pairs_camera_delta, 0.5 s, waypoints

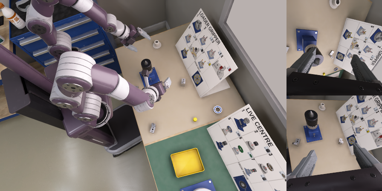R 74 -52 863, 33 -34 88, 85 -31 -44, 94. L -10 -285 1000, 65 20 73, 71 -51 -49, 91. Base. Camera 1085, -15 -37 -92

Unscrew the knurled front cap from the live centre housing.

R: position x=+1 y=+0 z=+0 | L: position x=+5 y=+15 z=+0 rotation rx=+3.4 ry=-3.0 rz=+8.8 | base forward=+0 left=+0 turn_left=+0.0
